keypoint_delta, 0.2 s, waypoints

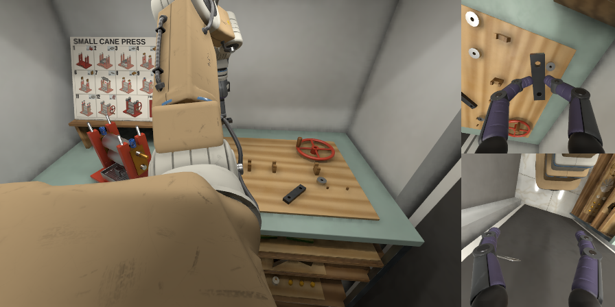R 348 180 -249, 0 100 0, -17 0 99, 126, tips 0 -74 146, 0 74 147. L -38 336 664, 1 100 1, -29 -1 96, 16, tips 0 18 145, 0 -15 145. Base. Head 80 36. Camera 479, 0 59 81, 100 0 0

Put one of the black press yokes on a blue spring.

R500500500501501500501500500 L419466473500501483499501513t500486495i500519492 B500500500
